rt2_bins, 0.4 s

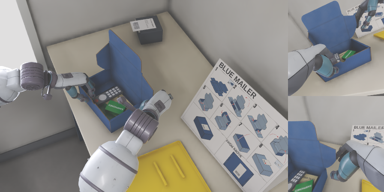R 776 -146 141, 15 57 -81, 99 -3 16, 50, tips 21 23 153, 30 93 155, 5 93 154. L 625 82 61, 22 -18 -96, -97 1 -22, 0, tips 22 -55 152, 29 -73 154, 6 -72 154. Base. Camera 290 -752 1141, 38 51 -77, 80 -60 0

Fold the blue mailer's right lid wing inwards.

0 128 128 128 128 128 128 149 128 128 128 128 128 128 128 128 128 128 128 125 128 128 128 255 128 128 128 128 128 128 128 128 128 128 128 128
